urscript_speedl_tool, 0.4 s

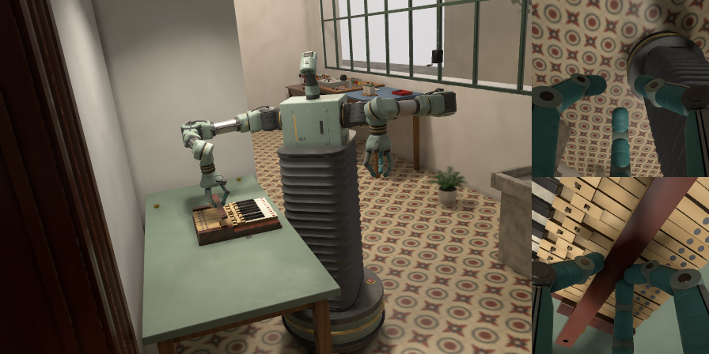R -287 669 1726, 7 100 0, -96 7 -26, 16, tips 0 -25 146, 7 9 141, -7 9 142. L 363 551 1568, 0 100 0, -98 0 -18, 32, tips 0 24 147, 20 -12 147, -21 -12 147. Base. Camera 771, -4 31 95, 99 12 0

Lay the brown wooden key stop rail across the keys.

speedl(in_tool([-0.001, 0.033, 0.007, -0.02, 0.01, 0.01]), a=5) # right
rq_move(254) # right
set_thumb([0.000, 0.000, 0.000]) # right
set_index([0.000, 0.000, 0.000]) # right
set_middle([0.000, 0.000, 0.000]) # right
speedl(in_tool([0.000, 0.000, 0.000, 0.00, 0.00, 0.00]), a=5) # left
rq_move(199) # left
set_thumb([0.000, 0.000, 0.000]) # left
set_index([0.000, 0.000, 0.000]) # left
set_middle([0.000, 0.000, 0.000]) # left
set_base([0.000, 0.000, 0.000])
